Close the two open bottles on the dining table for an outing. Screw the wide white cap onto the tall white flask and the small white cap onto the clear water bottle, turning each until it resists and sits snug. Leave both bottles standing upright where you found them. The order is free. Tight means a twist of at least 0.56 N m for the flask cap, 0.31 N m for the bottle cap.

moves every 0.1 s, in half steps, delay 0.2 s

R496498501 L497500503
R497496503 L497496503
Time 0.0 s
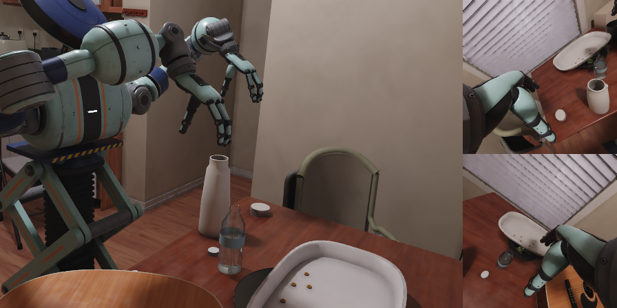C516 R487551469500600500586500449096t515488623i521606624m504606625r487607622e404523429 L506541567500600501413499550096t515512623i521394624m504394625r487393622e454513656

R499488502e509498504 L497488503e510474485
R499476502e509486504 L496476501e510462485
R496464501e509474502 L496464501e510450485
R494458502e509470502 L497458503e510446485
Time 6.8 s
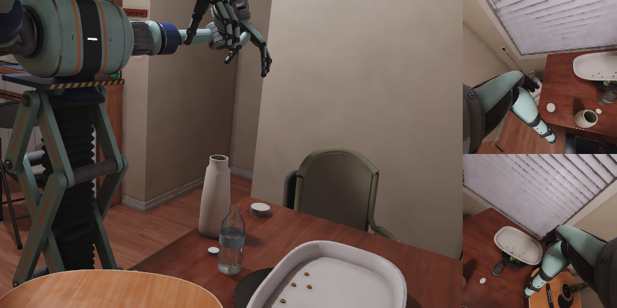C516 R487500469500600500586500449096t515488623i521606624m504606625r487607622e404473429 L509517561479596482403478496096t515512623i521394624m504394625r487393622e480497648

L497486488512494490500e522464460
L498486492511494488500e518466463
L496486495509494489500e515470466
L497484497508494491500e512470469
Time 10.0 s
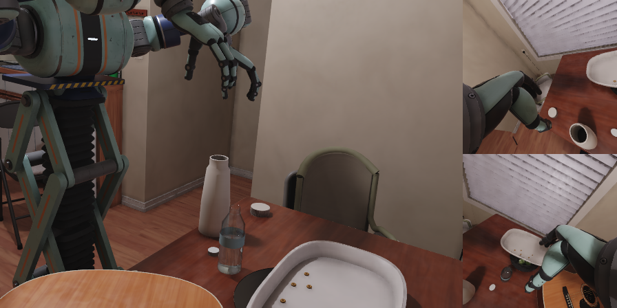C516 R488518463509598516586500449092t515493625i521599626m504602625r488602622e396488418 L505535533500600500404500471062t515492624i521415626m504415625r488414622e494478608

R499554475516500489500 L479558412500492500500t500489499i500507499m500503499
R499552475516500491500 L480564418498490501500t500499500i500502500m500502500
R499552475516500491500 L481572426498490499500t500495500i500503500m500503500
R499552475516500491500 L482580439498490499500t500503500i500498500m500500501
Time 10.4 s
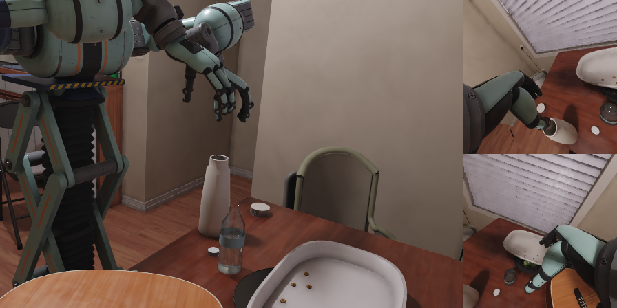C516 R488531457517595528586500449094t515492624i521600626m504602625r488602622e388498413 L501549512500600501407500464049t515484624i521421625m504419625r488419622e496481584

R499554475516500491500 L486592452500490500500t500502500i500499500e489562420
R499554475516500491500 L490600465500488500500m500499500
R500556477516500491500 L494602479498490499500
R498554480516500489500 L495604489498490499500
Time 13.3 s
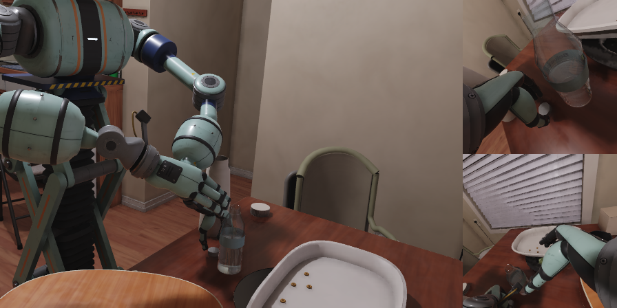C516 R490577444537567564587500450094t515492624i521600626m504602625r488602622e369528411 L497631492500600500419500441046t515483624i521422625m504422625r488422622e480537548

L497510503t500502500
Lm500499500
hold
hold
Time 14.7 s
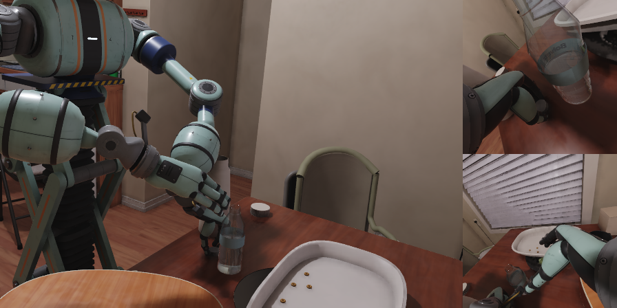C516 R489577444537567564587500450094t515492624i521600626m504602625r488602622e369528411 L497635492500600500419500441026t515473624i521432625m504431625r488436622e478542549

hold
Lt501493498
Lt501492498i499505499
hold
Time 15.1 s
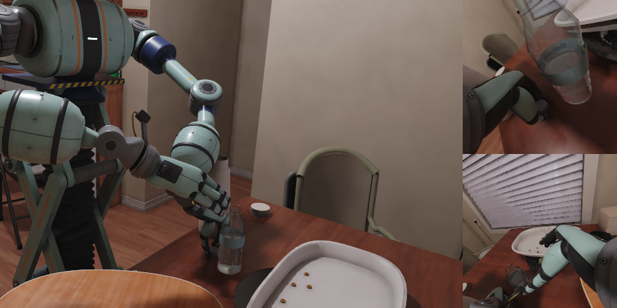C516 R489577444537567564587500450094t515492624i521600626m504602625r488602622e369528411 L497635492500600500419500441025t515473624i522433625m504432625r488438622e478542549

hold
hold
L496474501502498499500
L498446501502494499500
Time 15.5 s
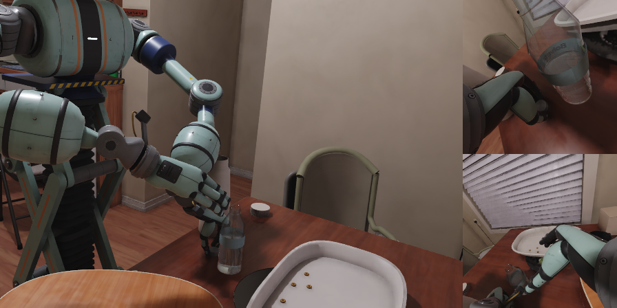C516 R489577444537567564587500450094t515492624i521600626m504602625r488602622e369528411 L497635492500600500419500441025t515473624i521433625m504432625r488438622e478542549

L499422502500492500500
L499410502500490500500e521456502
L496400501500490500500t501490498i500506498m500504499e521450500
L496394501500488500500t501488497i500507498e519448501
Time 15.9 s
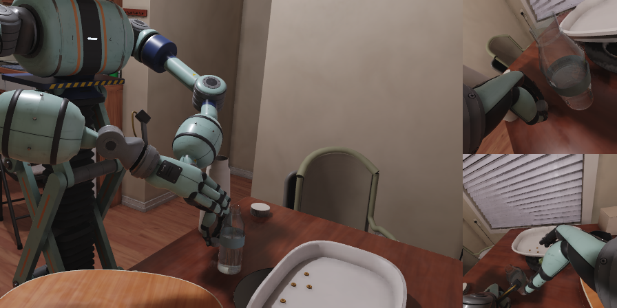C516 R489577444537567564587500450094t515492624i521600626m504602625r488602622e369528411 L498625492500600500421500438025t515473624i521433625m504432625r488438622e481537550

L498390501501488502500t501487497m500505498e516448497
R495504506502500499500 L500388500501488502500i500508498
R495530506508498498500 L503396495500488500500
R495558504514498492500 L507404488502486499500i499508498
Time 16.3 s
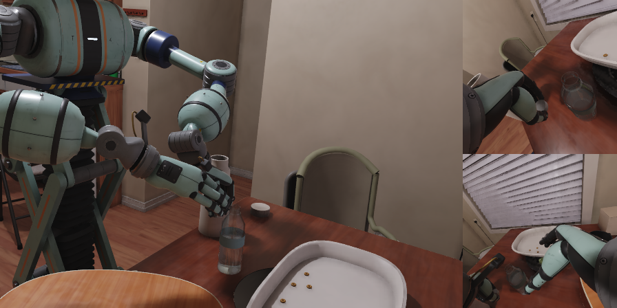C516 R489577444537567564587500450094t515492624i521600626m504602625r488602622e369528411 L498603492500600500427500432024t515473624i521434625m504433625r488438622e487525552

R498568499518502489500e517570528 L520428467502486501500
R498570494518504489500e509604543 L534450444500488500500t501490498i499506499m501504499
R497564497514502492500e506614555 L538478437500490500500t501492498i500505499
R497554497512502492500e507606560 L532506447500490500500t501490498i500506499e440528424
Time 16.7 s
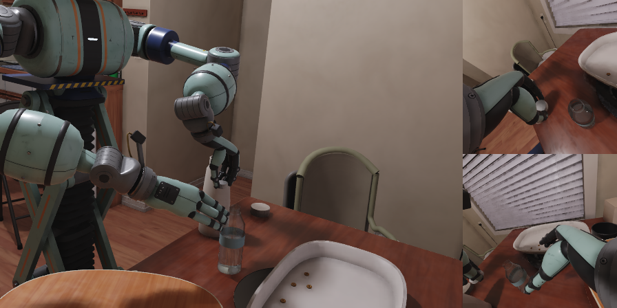C516 R490586444539560570587500451094t515492624i521600626m504602625r488602622e369535413 L500583489500600500433500425024t515473624i521434625m504433625r488438622e488516550

R496534499508502493500 L523522464499492498500t501488497i500507498m500505499
R494514502503500497500 L513532482499496498500t501487497i499508498
R497500503 L507526494499498498500
Lm500505498
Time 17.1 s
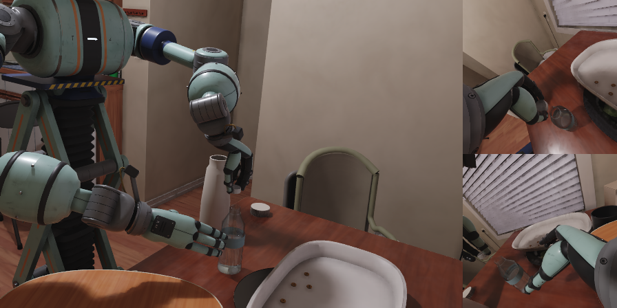C516 R490598443543550575587500450094t515492624i521600626m504602625r488602622e366553422 L507583477499600501439500421025t515473624i521434625m504433625r488438622e479518538

L495502504t500492498i500505498m500504498
hold
Lt500491498i500505499
hold
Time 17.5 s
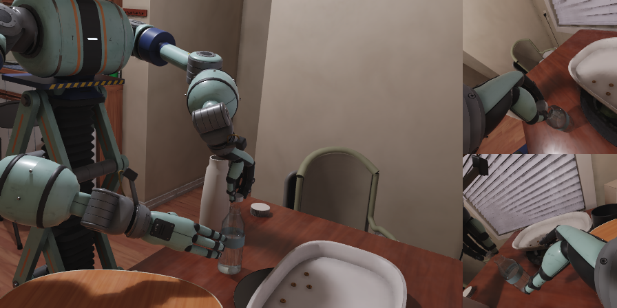C516 R489599443543550575587500450094t515492624i521600626m504602625r488602622e366554423 L509587475500600500440500420024t515473624i521434625m504433625r488438622e476520535

hold
R498494501 L497498505
hold
hold
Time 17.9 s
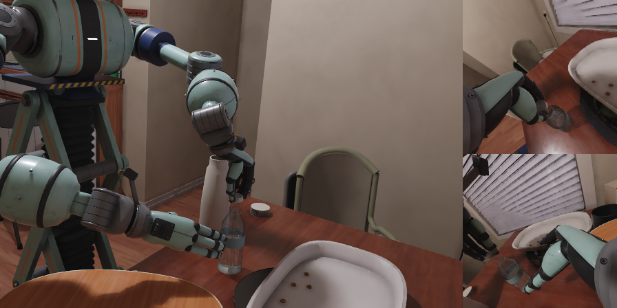C516 R490599443543550575587500450094t515492624i521600626m504602625r488602622e366554423 L508587475500600500440500420025t515473624i521434625m504433625r488438622e476520535

R500500506
R513512530e535528527
R526528555e549540540
R534538573
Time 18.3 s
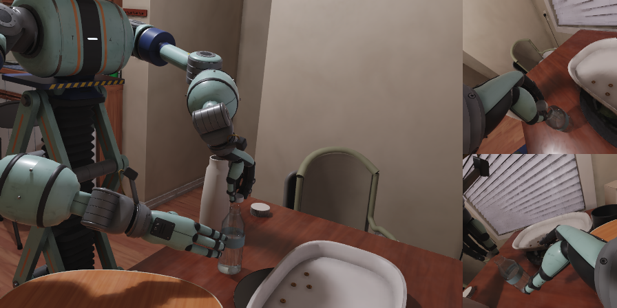C516 R490598443543550575587500450094t515492624i521600626m504602625r488602622e366554423 L509587475500600500440500420025t515473624i521434625m504433625r488438622e476520535

R536538575
R532530566
R523522552
R511510532
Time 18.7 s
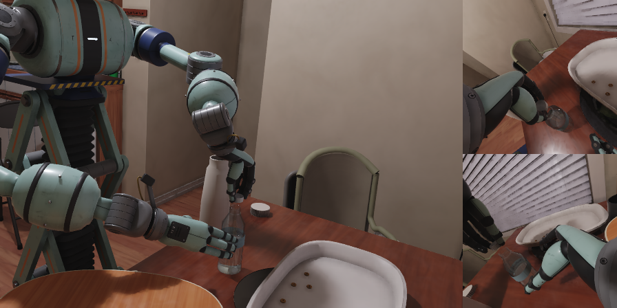C516 R496605454543550575587500451094t515492624i521600626m504602625r488602622e374560429 L509587475500600500440500420025t515473624i521434625m504433625r488438622e476520535

hold
hold
hold
hold
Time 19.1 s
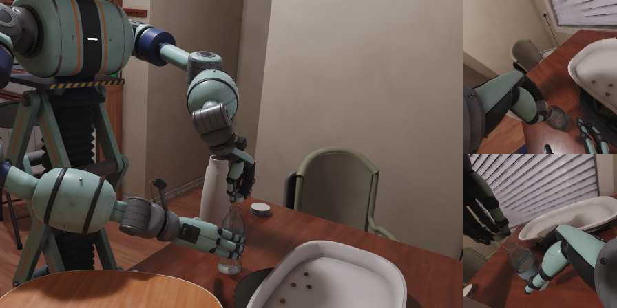C516 R501610463543550575587500451094t515492624i521600626m504602625r488602622e379562432 L509587475500600500440500420025t515473624i521434625m504433625r488438622e476520535

R507498523500500500500t500502500i500502499m500498500r500499500
R517502543t500505500i500499499m500495500r500495500
R521504550t500505500i500499499m500495500
R517502545499500498500t500504500i500501499m500495500r500495500
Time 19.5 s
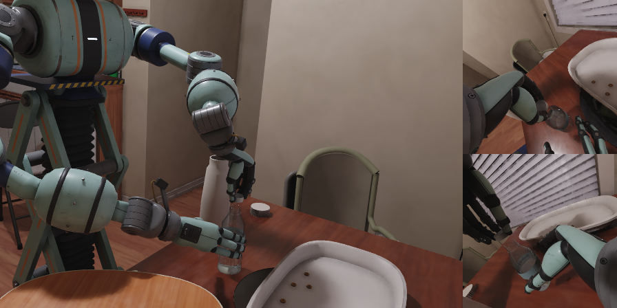C516 R502611466543550576587500451091t515493624i521599626m504601625r488602622e380562432 L509587475500600500440500420025t515473624i521434625m504433625r488438622e476520535

R514498540i500503498r500497500
R508498533i500504498 L493498506
R502494520t500501500i500508498
Rt500506501i500506499m500498500
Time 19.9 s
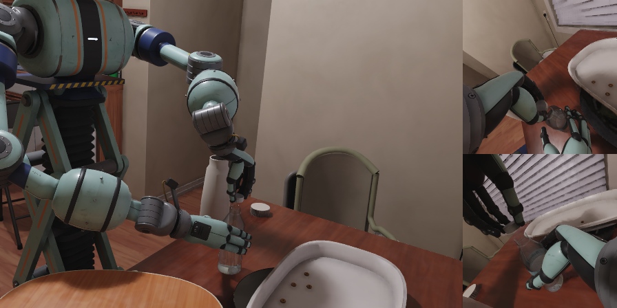C516 R506613473543549576587500451082t515498624i521595627m504595625r488596622e386563436 L509587475500600500440500420025t515473624i521434625m504433625r488438622e476520535

Rt500501500i501507498m500499500
Ri500499499
Ri500496499m500501500
Ri500495500
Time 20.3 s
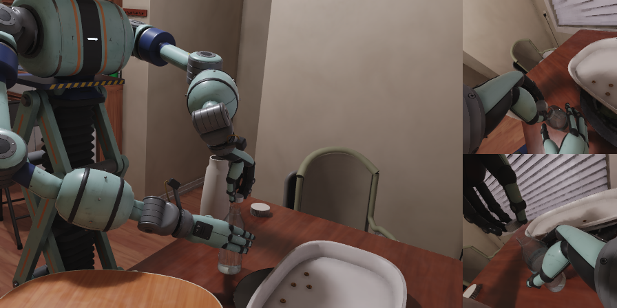C516 R507614475543549576587499451081t515501625i521602626m504594625r488595622e388562437 L509587475500600500440500420025t515473624i521434625m504433625r488438622e476520535

Rt500503500i500494500m500497500r500496500
Rt500506500i500492500m500493500r500493500
Rt500509500i500490500m500490500r500490500
Rt500511500i500490500m500489500r500489500
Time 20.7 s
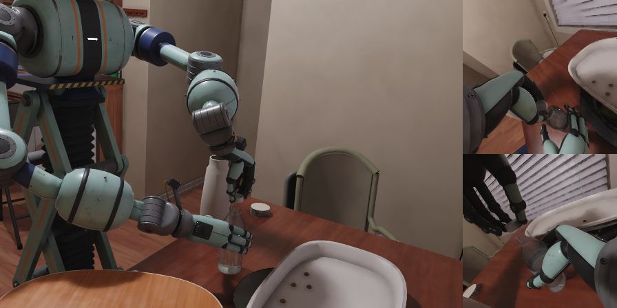C516 R507613475543549576587499451077t515501625i521594625m504593625r488593622e387562437 L509587475500600500440500420025t515473624i521434625m504433625r488438622e476520535

Rt500511500i500490500m500490500r500490500
Rt500503500i500495500m500501500r500495500
R494490508t500498500i500495500m500503500r500497500
Rt500503500i500499500m500498500r500497500
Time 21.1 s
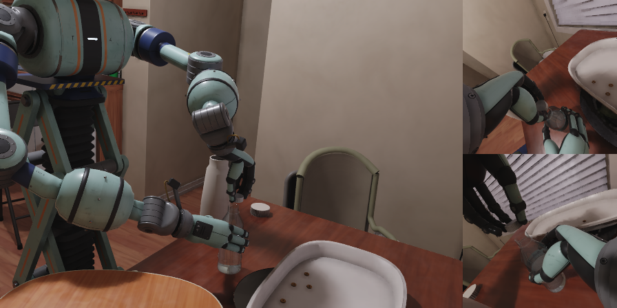C516 R507613474543549576587499451055t515512625i521582625m504582626r488581622e388562437 L509587475500600500440500420025t515473624i521434625m504433625r488438622e476520535

Rt500509499i500495500m500494499
Rt501515498i500493499m500493499
hold
Rt500514498i500491499m500493499r500497499
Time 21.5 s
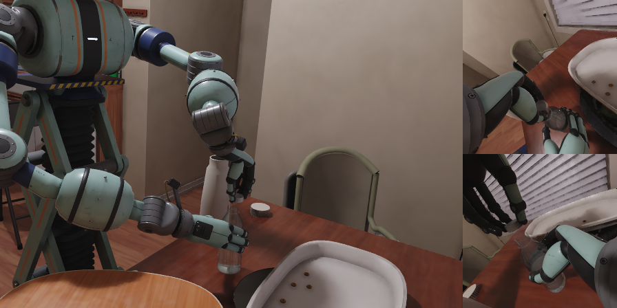C516 R507613474543549576587499451053t515513624i521580625m504582625r488579622e388562437 L509587475500600500440500420025t515473624i521434625m504433625r488438622e476520535

Ri500491499
hold
hold
hold
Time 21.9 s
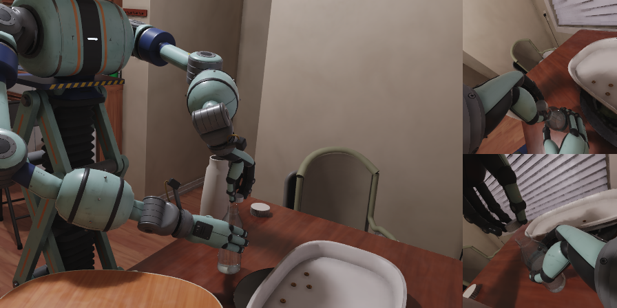C516 R507613474543549576587499451051t515514624i521579625m504581625r487578621e388562437 L509587475500600500440500420025t515473624i521434625m504433625r488438622e476520535

hold
hold
hold
hold
L489502505
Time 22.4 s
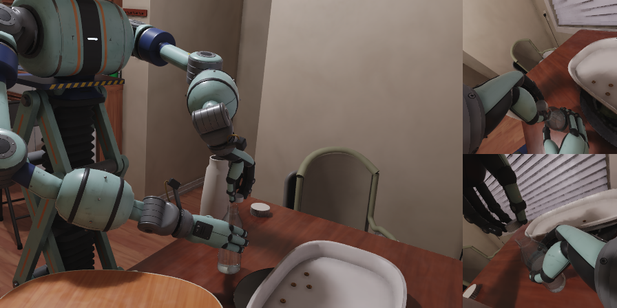C516 R507613475543549576587499451051t515514624i521579625m504581625r487578621e388562437 L509587475500600500440500420025t515473624i521434625m504433625r488438622e476520535

L483508507
L485512506
L492514507
L495512506
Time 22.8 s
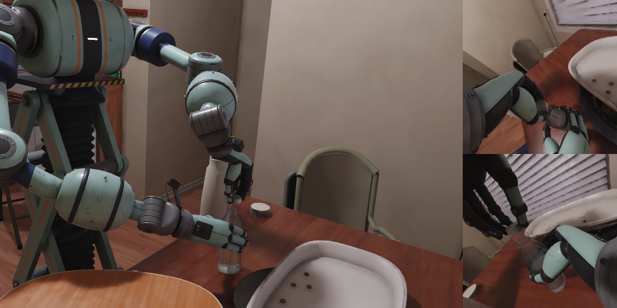C516 R507613475543549576587499451051t515514624i521579625m504581625r487578621e388562437 L507588475500600500440500420025t515473624i521434625m504433625r488438622e476521535

L497510505500502500500
L495508506500516500500
L495508504500530500500e501520510
L494508502500536500500t501490498i499506498
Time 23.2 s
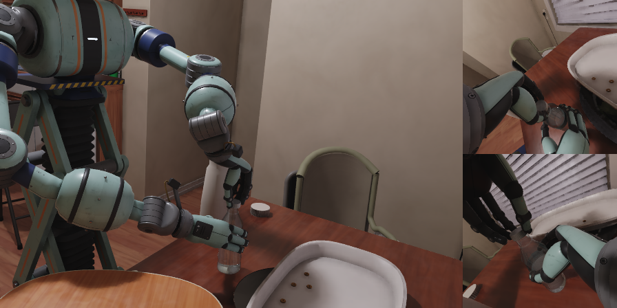C516 R507613474543549576587499451051t515514624i521578625m504581625r487578621e388562437 L507591475500600500439500421025t515473624i521434625m504433625r488438622e476522535

L492510502500538500500t501489498i499507498
L490508503500538500500t500488497i500508498m501505499e509520522
L490508503500542500500i500509498
L493508504500558500500t497488497
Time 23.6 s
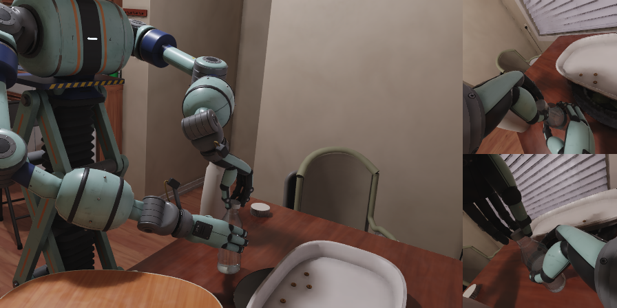C516 R507613474543549576587499451051t515513624i521578625m504580625r487578621e387562437 L507592475500600500420500440024t517472624i520433625m504433625r488438622e480524540

L497504503500570500500i499509497r500501500
L497500503500550500500
L495500504
Li500507499
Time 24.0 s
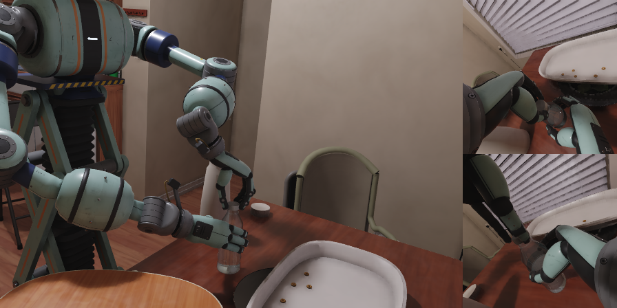C516 R507613475543549576587499451051t515513624i521578625m504580625r487578621e387562437 L507593475500600500403500477024t516473624i521435625m504433625r488439622e486524550

Rt501513499i500494500m500496500
L497500503501504502500
L497500503501528502500e507494510
Rm500496499 L495500504500556500500
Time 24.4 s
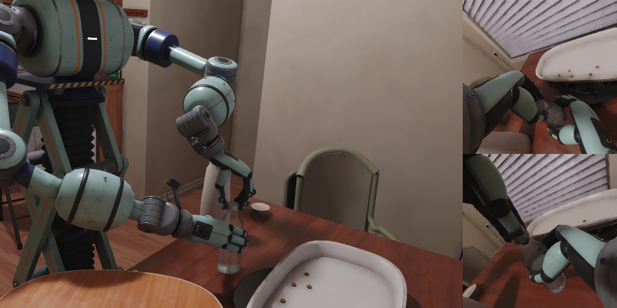C516 R507613474543549576587499451051t515513624i521578625m504580625r487578621e387562437 L507593475501600500402501481024t516473624i521435625m504433625r488439622e487524552

Rt500512499r500499500 L495500504500582500500
Rt500511499 L493500504501600502500e531484570
Ri500495499 L493500506499606502500e528482573
L494500508498604501500e520486563
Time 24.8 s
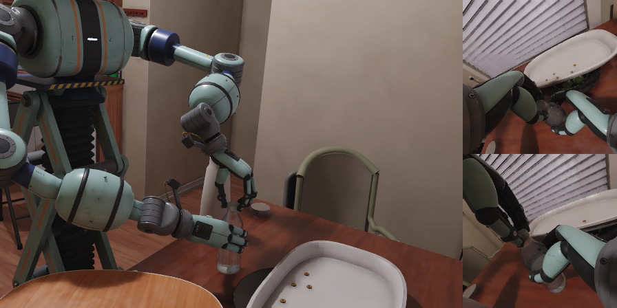C516 R507613474543549576587499451051t515513624i521578626m504580625r487578621e388562436 L506593475501600501404500527024t516473624i521435625m504433625r488439622e492521560

L495498506498590501500e513486544
L495500506498576501500e508476519
Rt500513498i499494499 L495500506500566500500
L497498505500558500500
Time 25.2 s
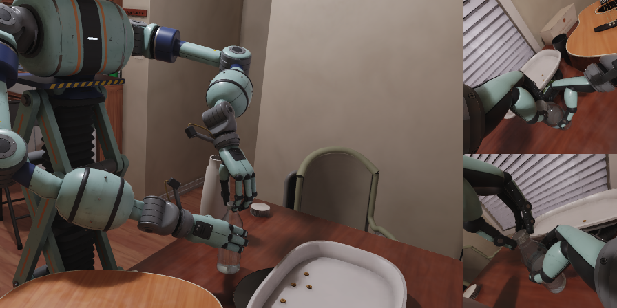C516 R507613475543549576587499451051t515513624i521578625m504580625r487578621e387562437 L506593475500600500444500583024t515473624i521435625m504433625r488439622e497516574

L497498505501550502500
L498498507500546500500
Rt500513499 L499498504499542498500
L499498502499542498500
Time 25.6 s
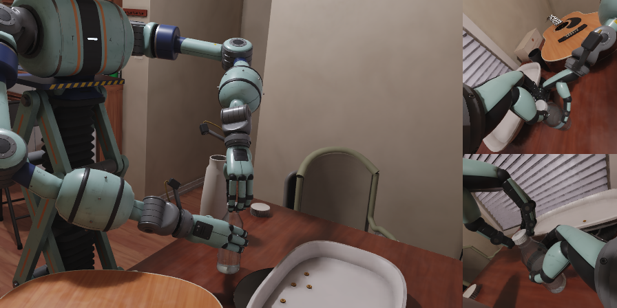C516 R507613475543549576587499451051t515513624i520578625m504580625r487578621e388562437 L506593476500600501478499598024t515473624i521435625m504433625r488439622e498510576

L499498502502548499500e488580489
R494488508 L499498504502554499500e481596485
L500500506500556500500e475590472
Rt498512498i501492499m501495499r501498500 L500500506499560498500e470574448
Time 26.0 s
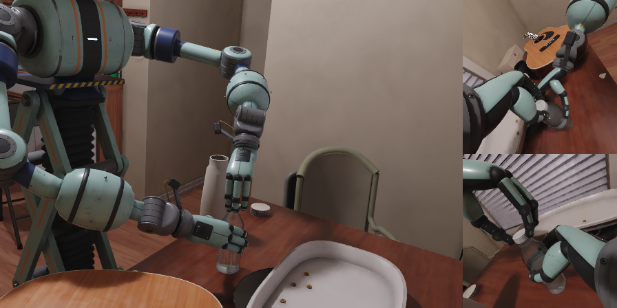C516 R507614474543549576587500451051t516514624i520579625m504580625r487578621e388562437 L506593476500600501517499599024t515473624i521434625m504433625r488439622e498516577

L497500505501570498500e461564422
L497500505503578497500
L495500506503572497500
L495498506501558498500
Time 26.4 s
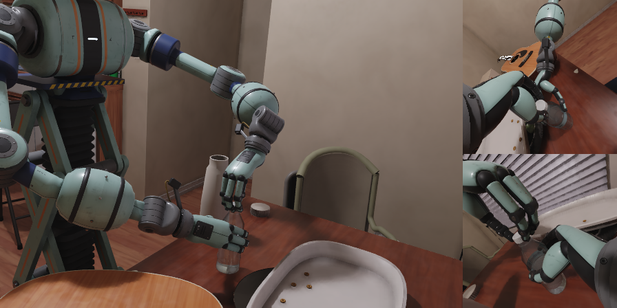C516 R507614475543549576587500451051t516514624i521579625m504581625r488578621e388562437 L507593476499600500560501580024t515472624i521434625m504433625r488439622e493531572

L494500508501548498500
Rt497513499 L493498510501536498500
L492496509503520497500
hold
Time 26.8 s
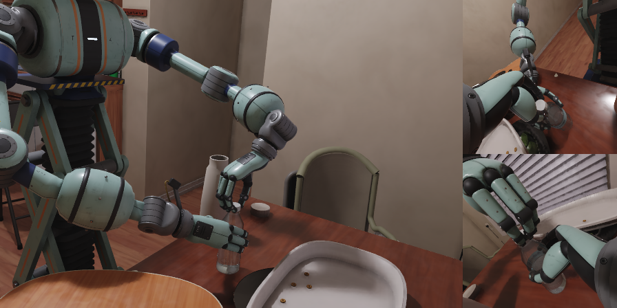C516 R507614475543549576587500451051t516513624i521579625m504580625r488578621e388562436 L506593476499600499587502548024t515472624i521434625m504433625r488439622e487531556

L494498508501500498500
hold
hold
Rt499516498i500491499m500494499 L490496509t499492498i500505499m500504499
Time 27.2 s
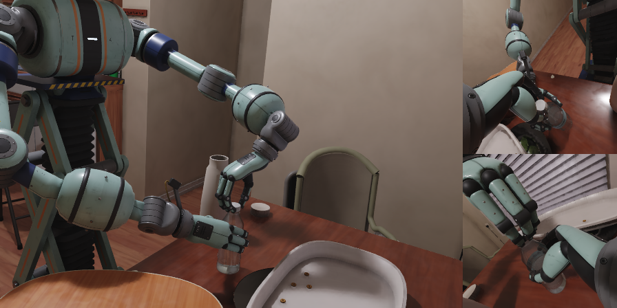C516 R507614474543549576587500451051t515514624i521579625m504580625r488578621e388562436 L507593476499600500590501544024t515472624i521434625m504433625r488439622e485530551

Rt500526495i500485498m500491498r500496500 L492494507501496498500t500499500i500501500m500501500
Rt500532492i500482497m500489498 L493496504501482498500t500501500i500499500m500499500r500499500
Rt500532492i500481497r500495500 L493496504499466498500
Rt501533491i499480496m501487497 L493498506499458498500t500501500i500499500m500499500r500498500
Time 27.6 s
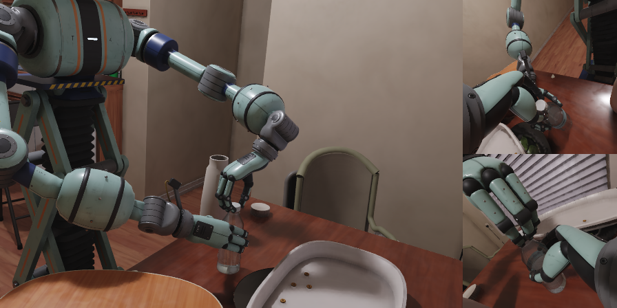C516 R507614474543549576587500451049t515515624i521578625m504580625r488578622e388562437 L507593476499600501589501546025t515474625i521434626m504432625r488439622e485530551

Rt501532492r500494499 L495496506498444499500i500499500m500499500r500498500
L496496501498428499500t500504500i500496500m500496500r500495500
L496496501498424501500t500507500i499491500m500492500r500490500
L496494501498428501500i499491500r500490500e510500541
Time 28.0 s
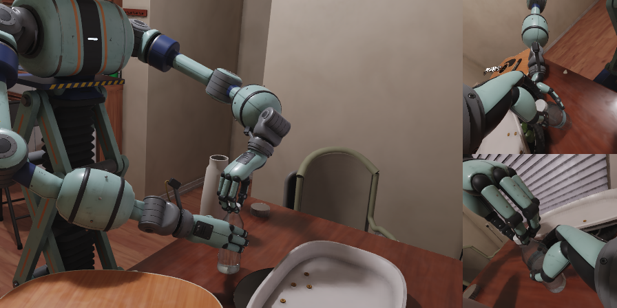C516 R507613475543549576587500451048t515516624i520578625m504580625r487577622e388562436 L506594476500600501566500575029t515475625i521432626m504430626r488437622e490533565

L494496502498432501500i500496500m500498500r500491500
L494496500498434501500t500501500
L492496500499436502500r500498500
L494494502499438502500i500501500e498508501
